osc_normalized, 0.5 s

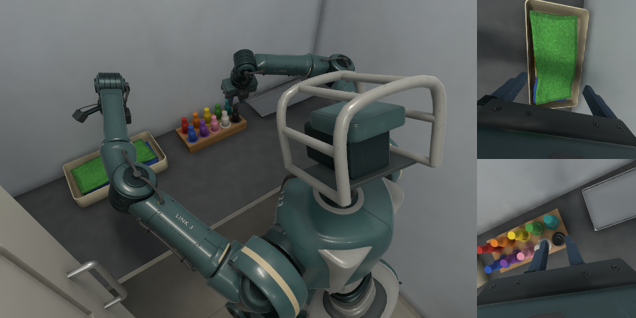R 537 -220 125, 35 -15 -93, -40 -92 0, 33. L 647 189 155, 23 14 -96, 91 -39 16, 110. Base. Camera -73 391 781, 47 -47 -75, -72 -69 -2

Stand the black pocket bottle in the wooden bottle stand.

[-0.019, 0.000, 0.067, 0.013, -0.008, 0.000, -0.12, 0.000, 0.000, 0.000, 0.000, 0.000, 0.000, -1.00, 0.000, 0.000, 0.000]
